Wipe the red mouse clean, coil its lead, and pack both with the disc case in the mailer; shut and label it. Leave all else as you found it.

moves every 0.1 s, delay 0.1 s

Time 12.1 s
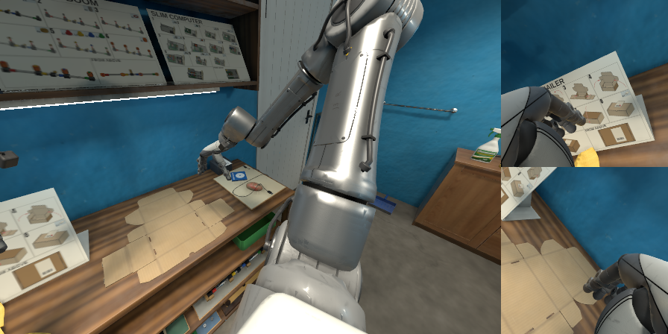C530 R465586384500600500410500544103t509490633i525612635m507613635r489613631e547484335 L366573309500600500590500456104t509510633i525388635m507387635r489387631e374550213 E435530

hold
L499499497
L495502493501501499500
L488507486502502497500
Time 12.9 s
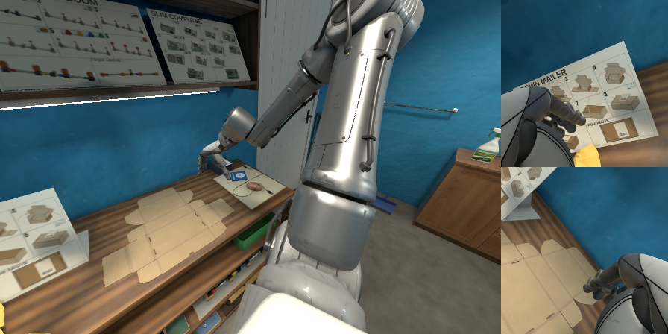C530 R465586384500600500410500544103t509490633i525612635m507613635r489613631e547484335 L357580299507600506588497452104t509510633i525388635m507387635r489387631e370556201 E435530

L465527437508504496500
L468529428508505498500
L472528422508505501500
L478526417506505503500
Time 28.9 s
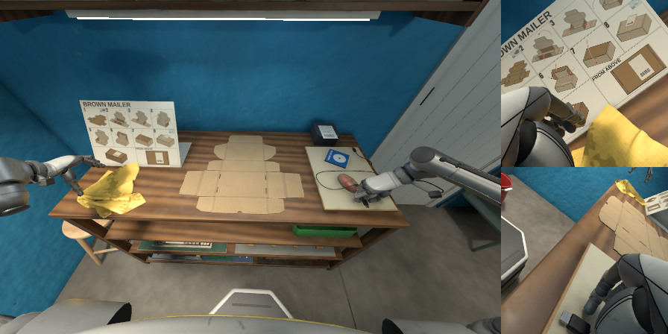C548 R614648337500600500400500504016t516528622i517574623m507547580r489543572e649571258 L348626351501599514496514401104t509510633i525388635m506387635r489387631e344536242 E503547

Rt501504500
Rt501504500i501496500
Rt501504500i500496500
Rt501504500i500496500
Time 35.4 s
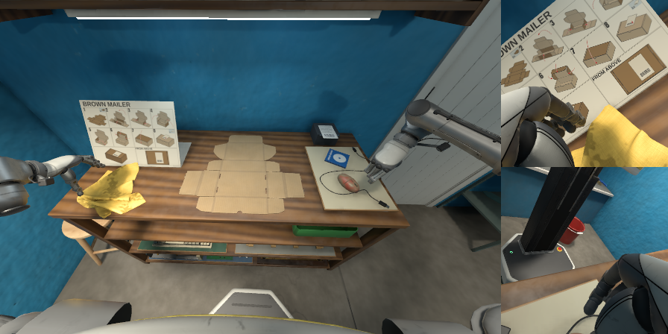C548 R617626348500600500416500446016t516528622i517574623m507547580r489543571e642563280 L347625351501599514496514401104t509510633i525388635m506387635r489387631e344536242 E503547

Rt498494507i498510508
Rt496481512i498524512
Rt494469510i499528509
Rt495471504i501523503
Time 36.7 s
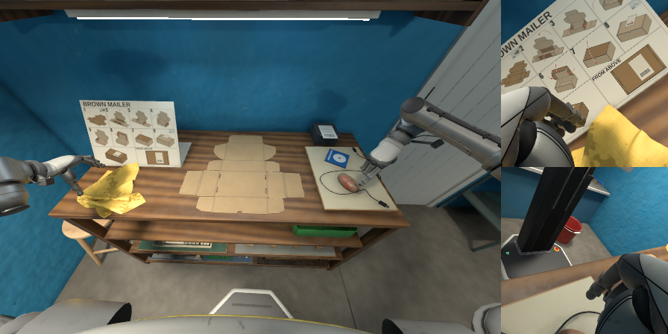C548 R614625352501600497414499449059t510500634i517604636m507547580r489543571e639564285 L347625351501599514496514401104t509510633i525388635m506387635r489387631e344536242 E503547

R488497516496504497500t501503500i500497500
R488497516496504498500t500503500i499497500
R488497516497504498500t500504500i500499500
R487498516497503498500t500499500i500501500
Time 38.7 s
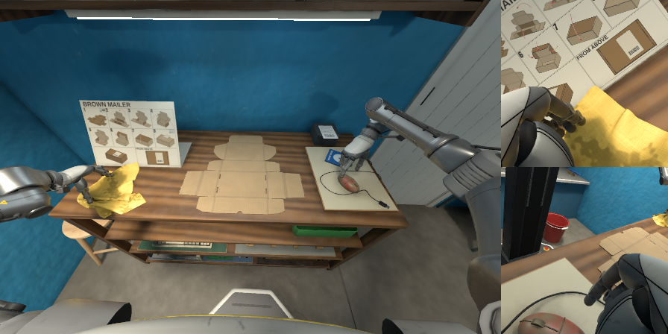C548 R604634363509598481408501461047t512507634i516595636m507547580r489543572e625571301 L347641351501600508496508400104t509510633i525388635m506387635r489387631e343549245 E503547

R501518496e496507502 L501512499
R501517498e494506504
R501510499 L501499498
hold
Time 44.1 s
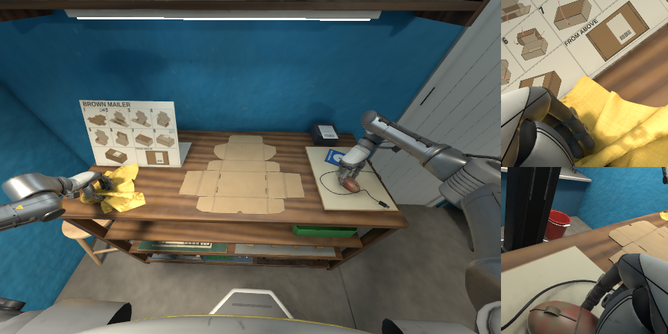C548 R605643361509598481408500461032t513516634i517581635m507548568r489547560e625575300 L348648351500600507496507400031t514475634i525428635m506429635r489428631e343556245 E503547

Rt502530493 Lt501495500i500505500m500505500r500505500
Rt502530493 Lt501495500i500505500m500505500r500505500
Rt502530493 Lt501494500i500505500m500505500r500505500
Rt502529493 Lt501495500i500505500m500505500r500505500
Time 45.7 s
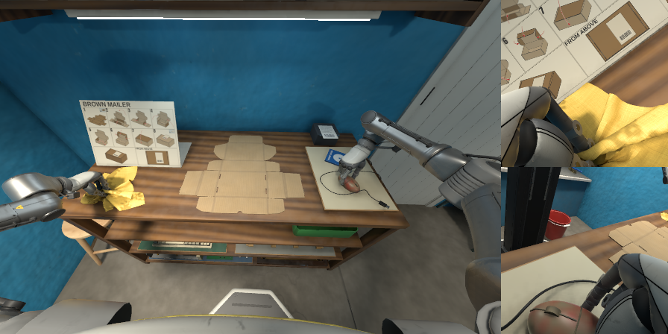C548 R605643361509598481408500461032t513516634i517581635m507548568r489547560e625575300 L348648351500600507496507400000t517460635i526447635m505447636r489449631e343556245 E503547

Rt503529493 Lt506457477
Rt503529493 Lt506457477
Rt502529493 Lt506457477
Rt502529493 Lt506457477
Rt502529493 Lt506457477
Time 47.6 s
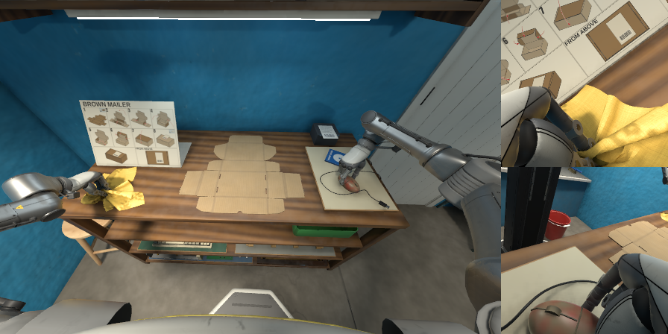C548 R605643361508598481408500461032t513517634i516581635m507548568r489547560e624575300 L348648351500600507496507400000t517458635i527447635m504448636r489449631e343556245 E503547

Rt502529493 Lt506458477
Rt502529493 Lt506458477
Rt502529494 L501498499t506458477
R499494502t502529494 L501484499494500500500t506458477
R497486507t502529494 L500466498486500501500t506458477
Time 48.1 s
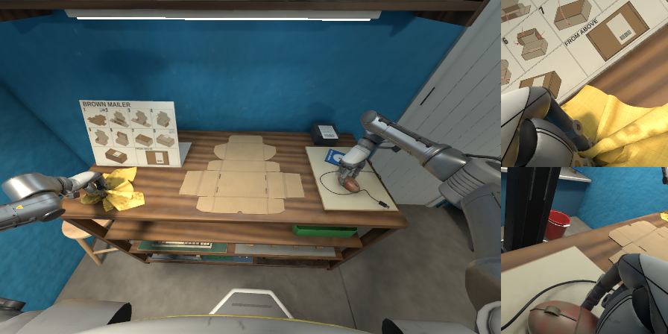C548 R605643361508598481408500461031t513517634i517581635m507548568r489547560e625575300 L348648351500600507496507400000t517458635i527447635m504448636r489449631e343556245 E503547

R498474507t502529493 L499454497482500501500t506458477
R500463502t502529493 L501453495481500500500t506458477
R497459498t502529493 L502453495480500500500t506458477
R491464497t502529494 L502453495481500500500t506458477
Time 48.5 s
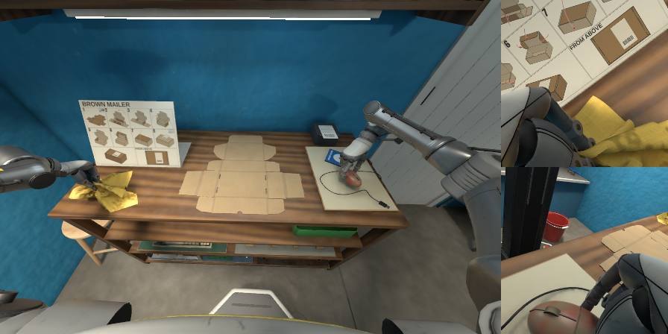C548 R604634363509598481408500461031t513517634i518581635m507548568r489547560e625570301 L347633349499599485497485401000t517458635i527447635m504448636r489449631e345537252 E503547

R482475499500509500500t502529494e505489498 L501453494491501500500t506458477
R474486500500519501500t502529494e510493491 L501454492504501500500t506458477
R468495498500525501500t503529493 L502453490514500500500t506458477
R462501497500527501500t503529493 L502453489518500499500t506458477
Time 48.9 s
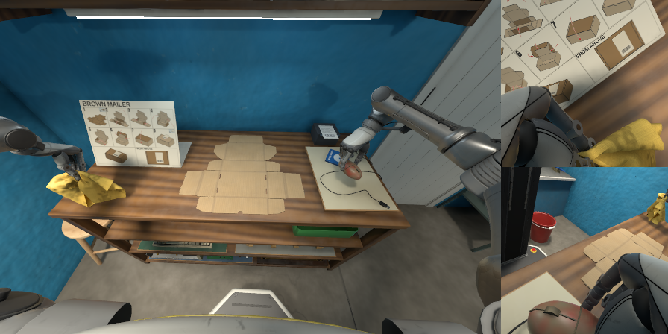C548 R597622363506598480404501474031t513517634i518581636m507548568r489547560e629565298 L347613346499596473496473404000t517458635i527447636m504448636r489449631e348527251 E503547

R459504498500527501500t503529493 L502454492519500499500t506458477
R458505499501527501500t503529494 L503457496518500499500t506458477
R458505500501527501500t503529494 L508458506515507498500t506458477
R458505499501527501500t503529494e507501490 L514459517511515498500t506458477
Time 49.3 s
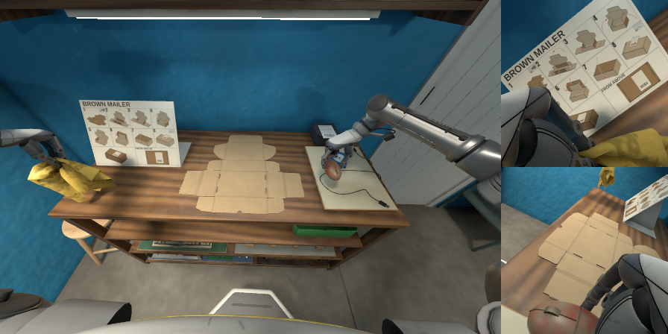C548 R579623363499598479401502512031t513517634i518581636m507548568r489547560e633566293 L348594345499600500496500400000t517458635i527447636m504448636r489449631e356503242 E503547

R457504499501527501500t503529494e505499493 L524463526508522498500t506458477
R457504499501527501500t503529493 L534467530505525498500t506458477
R457505498501527501500t503529493 L545476524503520498500t506458477
R458505498501527501500t503529493 L556485513501513499500t506458477
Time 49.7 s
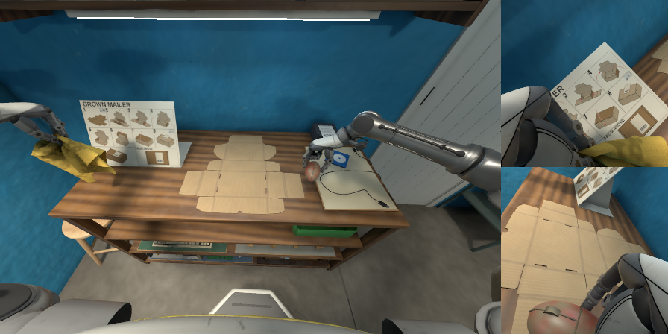C548 R561626364491598481413502550031t513517634i518581636m507548568r489547560e636566290 L358579355504599512469513406000t517458635i527447636m504448636r489449631e353510241 E503547

R458505497502527501500t503529494 L564492503501509500500t506458477
R457504496502527501500t503529494 L568496498501508500500t506458477
R456504496502527501500t504529494i502471492 L568498497500507499500t506458477
R456505498501527501500t504529493 L568499498500507499500t506458477
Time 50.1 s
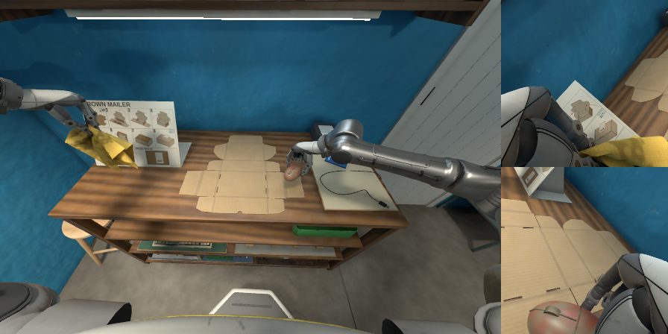C548 R542628363485598486439502579031t513517634i518581636m507548568r489547560e632573292 L383575358506599513454514412000t517458635i527447636m504448636r489449631e351514245 E503547

R456505499501527501500t503529493 L568500498500508499500t506458477
R456505499501527501500t504529494 L569500497501508499500t506458477
R457505498501527500500t504529494 L569499497501508499500t506458477
R460507497501526500500t504529494 L569498497500508499500t506458477
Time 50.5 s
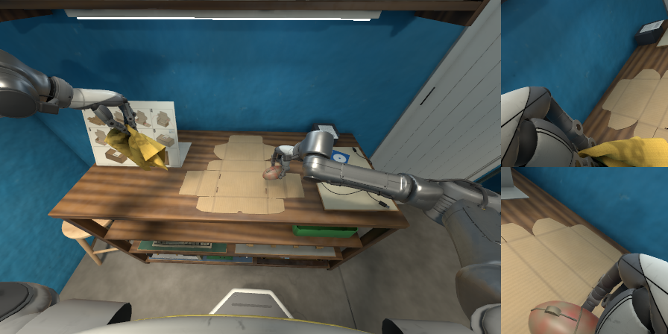C548 R524630364480598494474501597031t513517634i516581635m507548568r489547560e619590299 L412575357507599511445514418000t517458635i527447636m504448636r489449631e348525255 E503547

R469513498501519500500t504529494 L568499497500508499500t506458477e507544556
R480522498501511499500t504529494 L569499497501508499500t506458477e515538559
R491527498501505499500t504529494 L569499497500507500500t506458477e522534562
R498528498t504529493e494510496 L569500498500507500500t506458477e530531563
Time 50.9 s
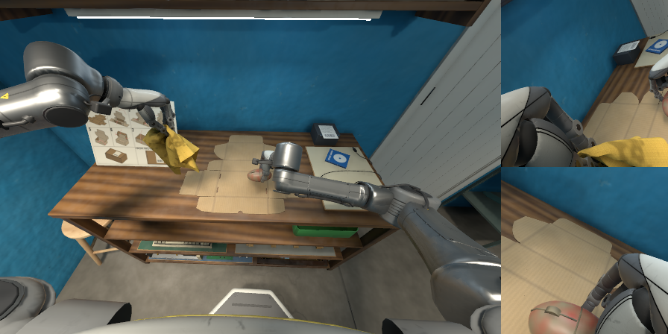C548 R511635363479598500502500600032t513517634i516581635m507548568r489547560e603602303 L442575356509599511436514425000t517458635i527447636m504448636r489449631e352542278 E503547

R501525499t503529493e498510493 L564505503500506499500t506458477
R501518499500500501500t503529494e498510493 L558511508500504497500t506458477
R501510499500500507500t503529494e506510488 L550519515497496493500t506458477
R503504498501500514500t503529494e515511480 L544525522494487488500t506458477
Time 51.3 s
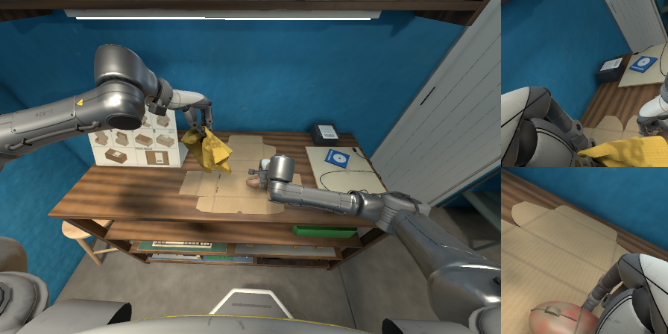C548 R509646363479598501504500600032t513517634i516581635m507548568r489547560e600607301 L468578357511599509430514430000t517458635i527447636m504448636r489449631e365555303 E503547

R505502498501500519500t503529494 L538532528493481486500t506458477
R505503499501500520500t503529494 L534537533493480485500t506458477
R504503499501500520500t503529494 L531541534493480485500t506458477
R504504499501500520500t503529494 L529541531493480486500t506458477
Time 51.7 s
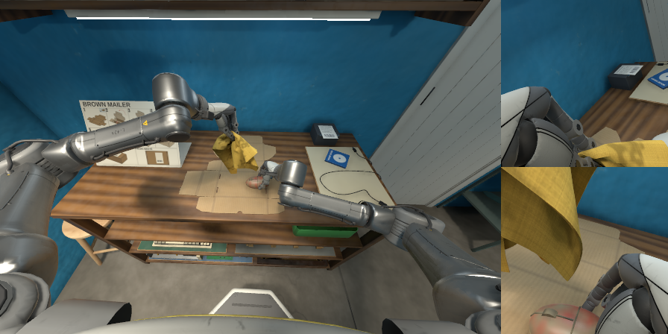C548 R510647364457590502504500600032t513517634i516581635m507548568r489547560e607612291 L487590369528596503451517414000t517457635i527447636m504448636r489449631e381573314 E503547

R504504499501500520500t503529494 L523541518495484489500t506458477
R504505499501500520500t503529494 L517539503498489493500t506458477
R503504498501501514500t503531493i504469491 L510537488500494496500t506458477
Rt503531493 L505536477t506458477
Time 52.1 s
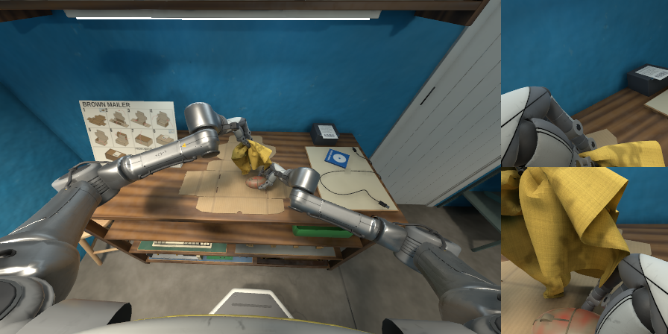C548 R510647364433574502503500600031t513517634i516581635m507548568r489547560e611618280 L498607377542591503474515405000t517458635i527447636m504448636r489449631e393593315 E503547

R500503499500500501500t503531493 L503535471t506458477
Rt503531493 L504535470500500500500t506458477
Rt503531493 L505535471t506458477e500525480
Rt503531493 L505534472t506458477e500523480
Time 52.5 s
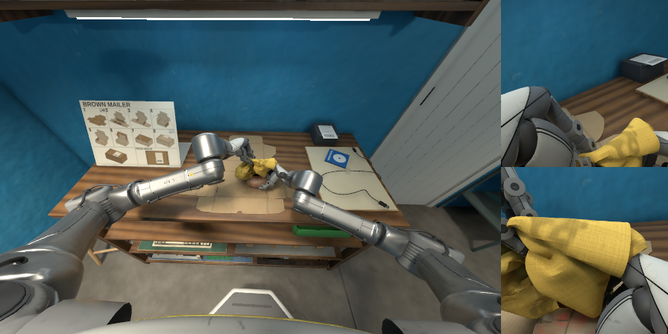C548 R510647364429571503503500600031t513517634i516581635m507548568r489547560e612619278 L500622366543590504476515404000t517457635i527447636m504448636r489449631e394606306 E503547

Rt503531493 L503523480t506458477
Rt503531493 Lt506458477
Rt503531493 Lt506458477
Rt503531493 Lt506458477
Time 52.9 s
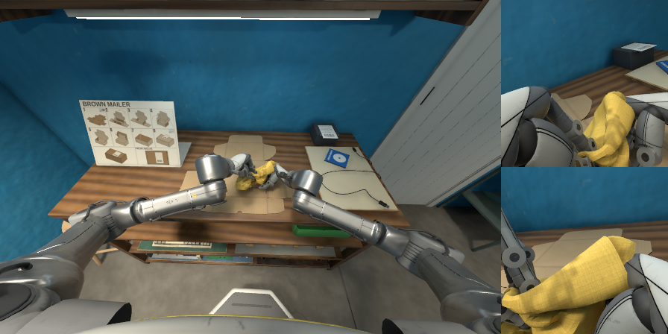C548 R510647364429571503504500600031t513517634i516581635m507548568r489547560e611619278 L502631358543590504476515404000t517458635i527447636m504448636r489449631e394613300 E503547

Rt503531493 Lt506458477
Rt503531493 Lt506458477
Rt503531493 Lt506458477
Rt503531493 L499500500t506458477
Rt503531493 Lt506458477
Rt503531493 Lt506458477
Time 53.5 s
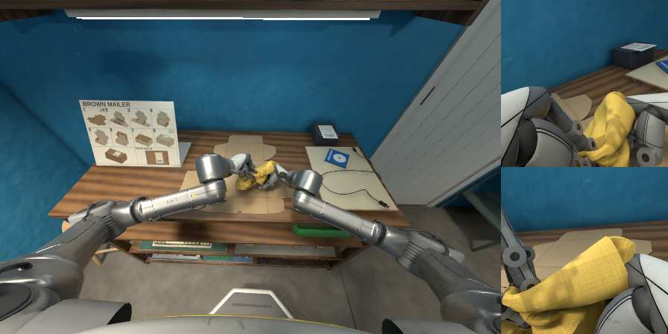C548 R510647364429571503504500600031t513517634i516581635m507548568r489547560e611619278 L502631358543590503476515404000t517457635i527447636m504448636r489449631e394613300 E503547

Rt503531493 Lt506458477
Rt503531493 Lt506458477
Rt503531493 L500500500t506458477
Rt503531493 L493506510494500501500t506458477
Rt503531493 L484516523487500503500t506458477
Rt503531493 L481521529484500504500t506458477
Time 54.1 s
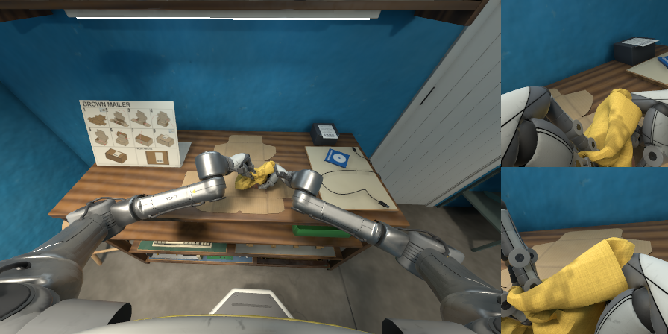C548 R510647364429571503504500600031t513517634i516581635m507548568r489547560e611619278 L500634361542591498476509403000t517457635i527447636m504448636r489449631e393612301 E503547

Rt503531493 L484521525484500504500t506458477
Rt503531493 L492517512489500503500t506458477
Rt503531493 L501513498497500501500t506458477
Rt503531493 L504506489506499499500t506458477
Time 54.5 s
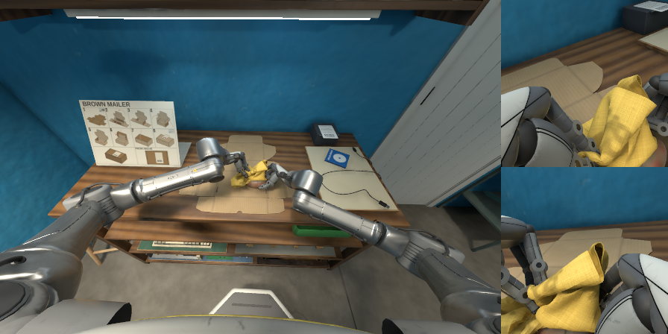C548 R510647364429571503504500600031t513517634i516581635m507548568r489547560e611619278 L495642369537591480475489404000t517458635i527447636m504448636r489449631e393604307 E503547

Rt503531493 L502499484513499497500t506458477
Rt502531493 L501500480518500496500t506458477
Rt503531493 L501503477520500495500t506458477
Rt503531493 L503507476520500495500t506459478i492523488
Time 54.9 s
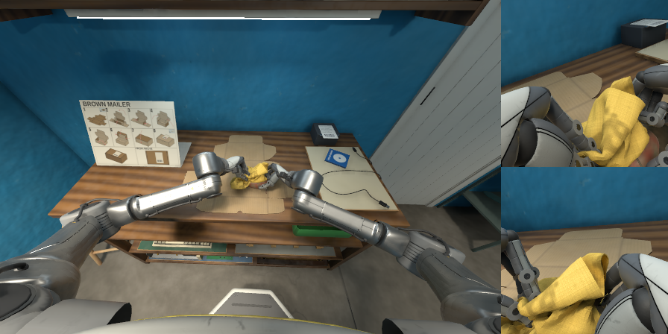C548 R511647364429571502503500600031t513517634i516581635m507548568r489547560e612619278 L494642364541591499476510403000t517457635i527446636m504448636r489449631e391611299 E503547

Rt503532493 L506511477519501495500t506459477i491525487
Rt503534493 L510512480514501496500t506460477
Rt503535493 L514510484507502498500t505462478
Rt503536493i503475492 L516506493497502500500t505463479e508501507
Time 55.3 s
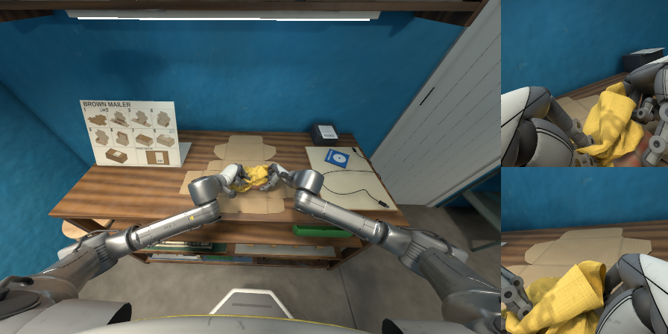C548 R511647364430571501502500600034t512511634i517574635m507548568r489547560e613618279 L495643359546586522479534409000t518453633i526440637m504446637r489449631e391625283 E503547

Rt504538493 L514502501489502502500t505464479e504485529
Rt504539493 L512498507484502503500t505464479
Rt504539493 L510496512483502503500t505463479
Rt504538493 L507498517482502504500t505463479
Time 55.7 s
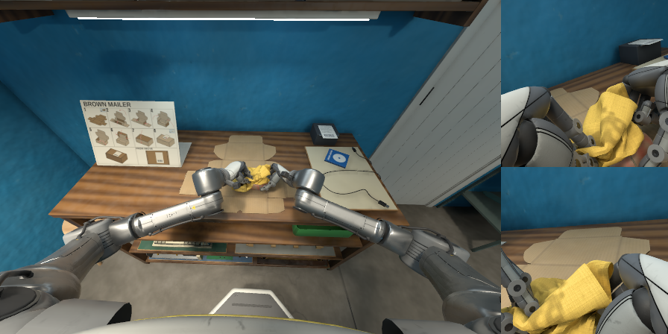C548 R512647364430571501502501600035t512510634i516574634m507548568r489547560e613617280 L497641361544589508477519405000t518453634i527442637m504446636r489449631e392620291 E503547

Rt504538493 L504500521481501505500t505463479
R495503499t503536493 L503504521482501505500t504466481i491527487m501514492
Rt503533493 L504508518484500504500t504466482i492526488m501513493
Rt503531493i505469492 L505508513487500503500t505464481i492525488
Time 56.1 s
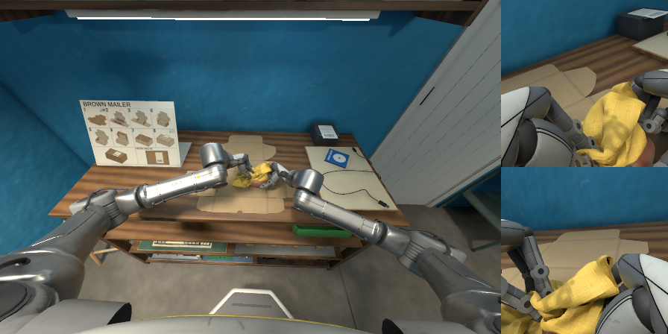C548 R512646365430571503505500600030t513518634i515582635m507548568r489547560e612618279 L498642368538591483475492403000t518456634i527444636m505448636r489449631e395607307 E503547

Rt502529493 L506508510490500503500t505461480m499512493
Rt502529493 L509506507497499501500t506458478i493523488
Rt502528493 L513503503505499499500t506456477
Rt502528493 L514502501507499498500t506455476m499511493
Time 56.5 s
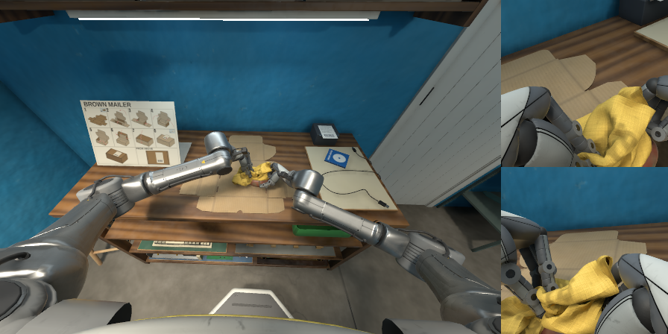C548 R512647365430571505506499600029t514520634i514584635m507548568r489547560e612619278 L499642371535590473475481405000t517460635i525448635m506450635r489449631e399602314 E503547

Rt502527493 L512503500t506455476i493522488
Rt502527493 Lt506455476
Rt502527493 Lt506456476
Rt502527493 Lt506456476
Rt502527493 L509504500500499499500t506456476
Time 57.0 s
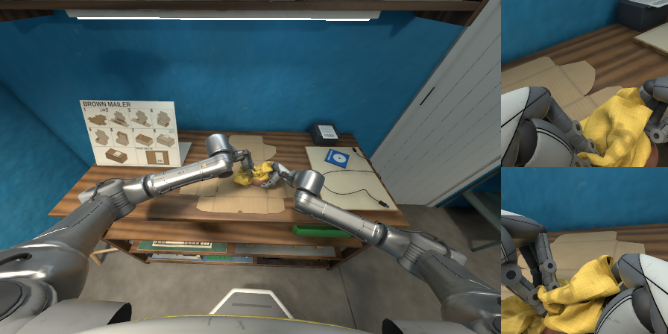C548 R513646365430571505506498600029t514521634i514585635m507548568r489547560e612619278 L501642370535591477475485404000t517460635i525448635m505450635r489449631e400604312 E503547

Rt502527493 L509506503496499500500t506456476
Rt502527493 L509506504496499500500t506456476
Rt502526493 L509502497505499498500t506455476
Rt502526493 L509497488514499496500t506455476e494517484
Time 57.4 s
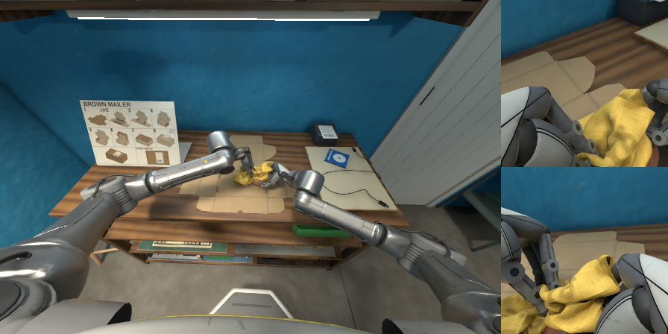C548 R513646365430571505506498600029t514522634i514586635m507548568r489547560e612619278 L501642371535590473475481405000t517461635i525449635m505451635r489449631e401602314 E503547

Rt502526493 L510493481518499495500t506455477
Rt502527493 L509493477517500495500t506456477
Rt502528493i505465491 L504497475516500495500t506457477
Rt502529493 L500501475515500495500t506459478i492523488
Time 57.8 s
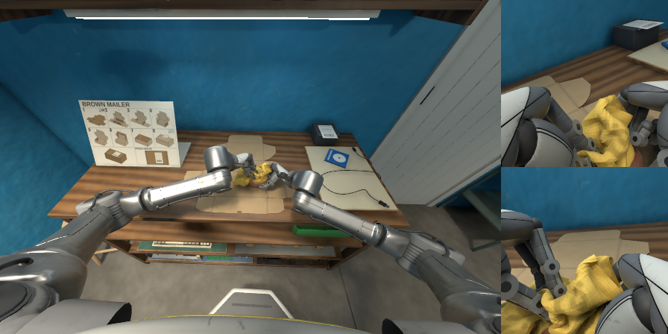C548 R510646364429571504504499600030t513518634i516582635m507548568r489547560e611619277 L503639365540592495475505403000t517457635i526446636m505448636r489449631e397609306 E503547

Rt503531493 L497509475515500495500t505461479i492523488
Rt503533493 L497516475515500495500t505462479i492525488
Rt503535493 L498521478513500496500t505462478i491526487
Rt504535493 L500521485506500498500t505462478m500521489
